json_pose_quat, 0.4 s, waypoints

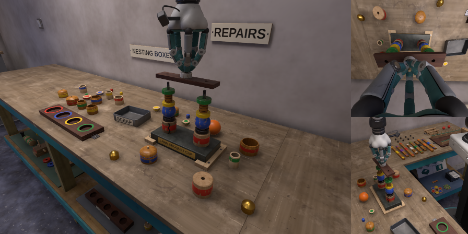R 604 3 270, 0 0 -100, 64 77 0, 2, tips 0 -9 147, 9 -3 147, 6 8 147, -5 7 150, -8 -3 147. Base. Camera 232 -396 387, 57 69 -45, 77 -64 -1
{"arm": {"position": [0.604, 0.003, 0.270], "rotation": [0.002, 0.339, 0.941, 0.001], "gripper": 0.002, "thumb": [0.000, -0.009, 0.147], "index": [0.009, -0.003, 0.147], "middle": [0.006, 0.008, 0.147], "ring": [-0.005, 0.007, 0.150], "little": [-0.008, -0.003, 0.147]}, "base": [0.000, 0.000, 0.000]}

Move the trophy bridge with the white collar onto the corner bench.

{"arm": {"position": [0.634, -0.080, 0.299], "rotation": [0.002, 0.252, 0.968, 0.000], "gripper": 0.000, "thumb": [0.000, 0.003, 0.140], "index": [-0.008, 0.002, 0.136], "middle": [-0.004, -0.006, 0.137], "ring": [0.007, -0.010, 0.138], "little": [0.008, 0.002, 0.137]}, "base": [-0.001, 0.000, 0.000]}
